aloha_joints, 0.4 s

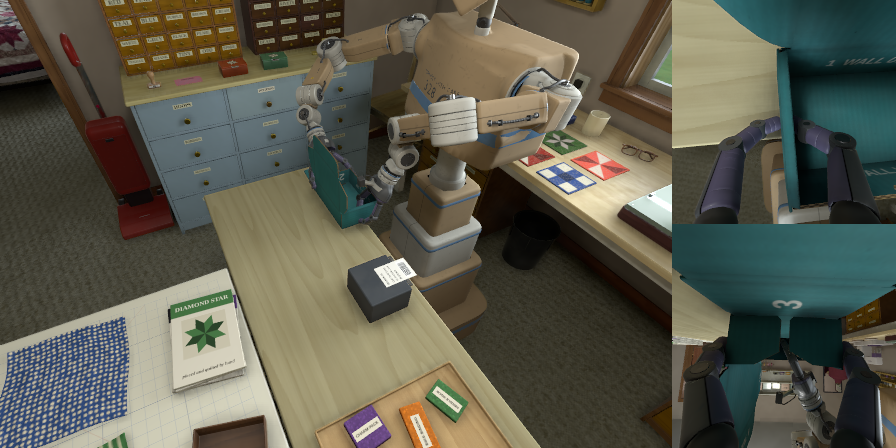R joints 69 41 -94 87 -29 26 -41, 412 -90 40, 1 85 -53, -100 1 0, 126, tips 0 -71 146, 0 72 147. L joints 99 5 -122 110 -60 -31 -78, 411 95 22, 46 -7 -88, -4 -100 6, 3, tips 0 11 143, 0 -9 143. Torso joints 547. Base. Camera 823 787 781, -31 -64 -70, -90 43 0
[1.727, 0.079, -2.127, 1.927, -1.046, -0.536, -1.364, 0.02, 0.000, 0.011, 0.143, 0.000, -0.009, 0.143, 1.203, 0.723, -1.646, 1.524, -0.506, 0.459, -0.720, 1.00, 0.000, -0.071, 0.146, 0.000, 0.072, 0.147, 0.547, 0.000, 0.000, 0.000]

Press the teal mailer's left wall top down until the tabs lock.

[1.728, 0.084, -2.128, 1.933, -1.052, -0.537, -1.353, 0.00, 0.000, -0.008, 0.133, 0.000, 0.020, 0.126, 1.203, 0.722, -1.646, 1.523, -0.505, 0.458, -0.721, 0.98, 0.000, -0.071, 0.147, 0.000, 0.070, 0.148, 0.547, 0.000, 0.000, 0.000]
